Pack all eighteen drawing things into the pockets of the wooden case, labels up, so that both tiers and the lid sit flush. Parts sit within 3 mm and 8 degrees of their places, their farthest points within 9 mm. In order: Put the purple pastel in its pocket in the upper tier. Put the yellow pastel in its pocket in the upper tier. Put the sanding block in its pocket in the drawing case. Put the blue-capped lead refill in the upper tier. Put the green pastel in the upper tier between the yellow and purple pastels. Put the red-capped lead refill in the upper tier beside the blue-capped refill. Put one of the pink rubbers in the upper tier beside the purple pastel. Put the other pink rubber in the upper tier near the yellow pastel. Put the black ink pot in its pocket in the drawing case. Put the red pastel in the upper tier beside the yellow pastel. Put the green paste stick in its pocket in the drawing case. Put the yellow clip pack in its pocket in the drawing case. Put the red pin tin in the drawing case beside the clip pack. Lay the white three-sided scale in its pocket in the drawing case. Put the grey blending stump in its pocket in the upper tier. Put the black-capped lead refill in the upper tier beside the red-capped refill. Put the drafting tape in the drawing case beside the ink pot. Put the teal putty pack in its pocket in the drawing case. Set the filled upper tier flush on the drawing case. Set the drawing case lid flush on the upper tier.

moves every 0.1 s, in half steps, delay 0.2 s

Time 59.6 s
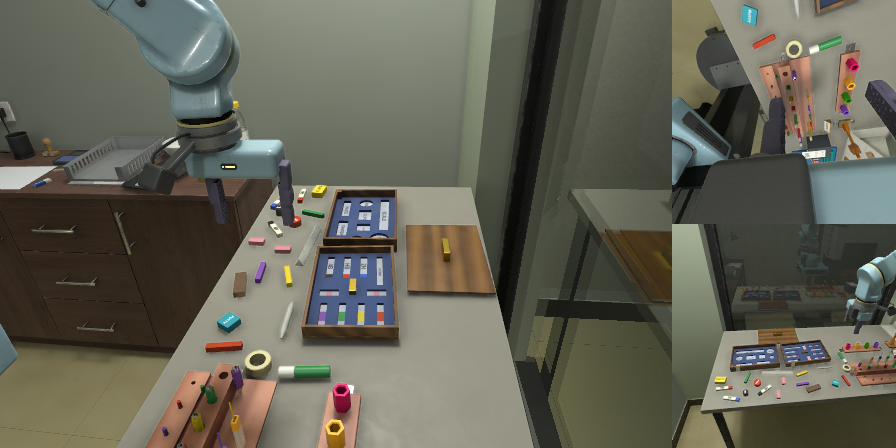C530 R461565370500600500599500485072e399464354

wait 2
R500500502 B500500499
R499500506500498500500 B500500497
R496500507 B500500496
R496500509500498500500 B500500494
R495500511500498500500 B501500493
R495500513500496500500 B501500492
R493500515500496500500 B500500491
R492500517500496500500 B500500489
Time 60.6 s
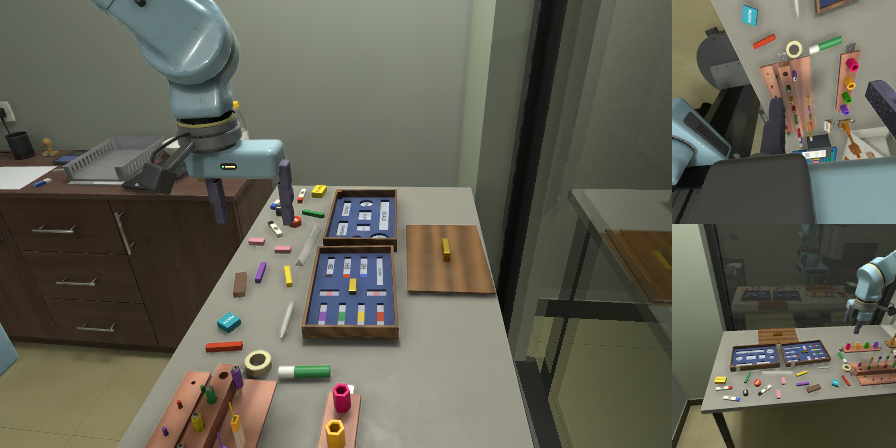C530 R461565370500600500599500484072e399464354

R492500519500494500500 B501500488
R492500521500494500500 B501500487
R490500520500494500500 B501500486
R490500522500494500500 B500500485
R489500527500494500500 B500500484
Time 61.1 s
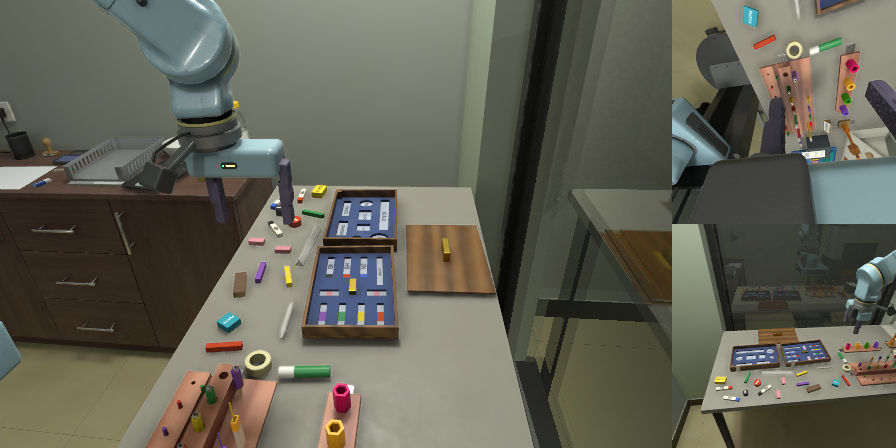C530 R461565370501600500599500485072e400463354

R488500526500494500500 B501500483
R488500528500492500500 B501500482
R488500531500492500500 B501500481
R486500529500492500500 B501500480
R484500533500492500500 B501500479
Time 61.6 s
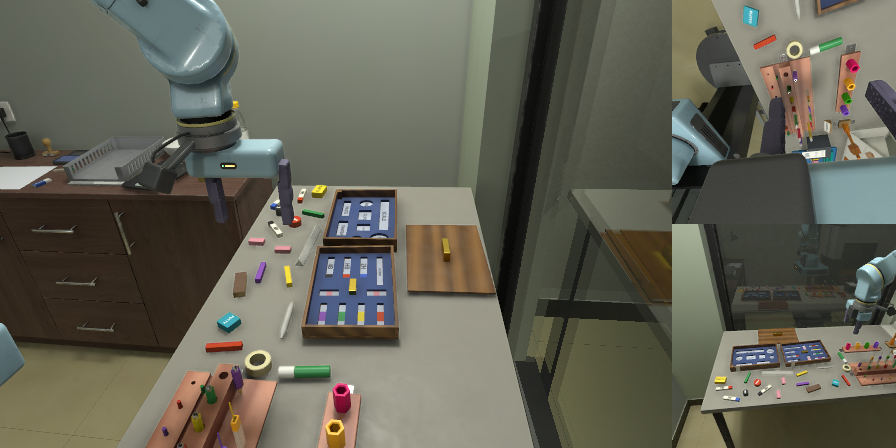C530 R461565370500600500599500485072e400463353

R485500535500490500500 B501501478
R484500533500490500500 B501501478
R482500533500492500500 B501500478
R485500535500492500500 B501500477
R483500538500490500500 B501500476
